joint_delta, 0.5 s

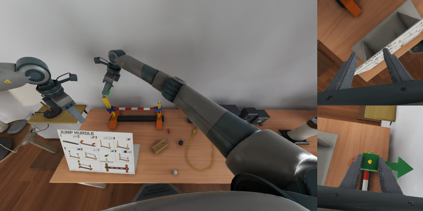R joints 75 -10 -61 52 -106 75 -27, 717 254 333, 7 54 -84, 99 -15 -2, 36. L joints 107 62 -108 121 -85 85 14, 505 346 348, 0 1 -100, -68 -73 -1, 60. Torso joints 826. Base. Head -9 48. Camera 135 -9 789, 66 -10 -75, -15 -99 0

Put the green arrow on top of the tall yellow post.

R501455493425495466468490 L500499500500500500501500 B500500500
